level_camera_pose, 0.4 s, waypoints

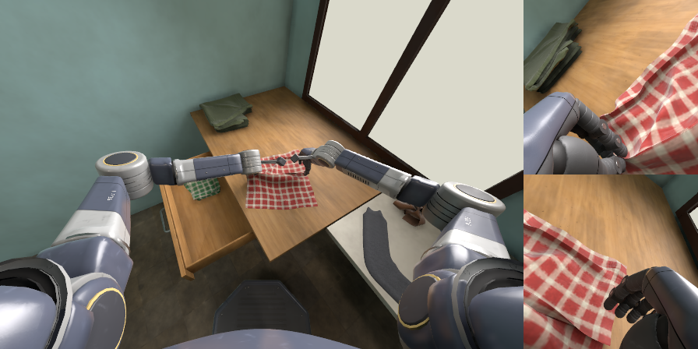R 186 595 503, -1 100 3, -11 -3 99, 49, tips 14 15 124, 22 79 125, 3 79 125, -13 79 121, -27 81 109. L -27 586 475, 0 100 7, 5 7 -100, 0, tips 14 -38 125, 23 -49 125, 6 -48 126, -10 -43 56, -22 -42 51. Base. Head 0 52. Camera 1408, 0 79 61, 100 0 0
R547649376499600503489497599049t500500500i500500500m500500500r500500500l500500500 L493646369500600507505507400000t500500500i500500500m500500500r500500500l500500500 B500500500 E500500

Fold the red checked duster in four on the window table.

R545650377500600501491499600048t501500501i499499500 L493646369500600506505506400000t506460478i495517491m497519488l501501501
